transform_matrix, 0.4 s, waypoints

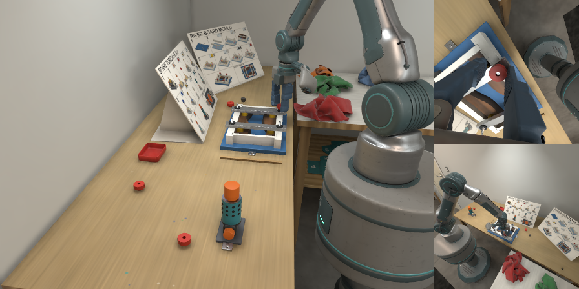R 270 -430 80, 0 0 -100, -60 80 0, 38. Base. Camera 355 831 598, 12 -87 -48, -99 -13 0
matrix: -0.803 -0.597 -0.002 0.270 -0.597 0.803 0.001 -0.430 0.001 0.002 -1.000 0.080; gripper: 0.038
base: 0.000 0.000 0.000

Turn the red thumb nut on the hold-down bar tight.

matrix: 0.028 -1.000 0.000 0.264 -1.000 -0.028 0.003 -0.445 -0.003 0.000 -1.000 0.079
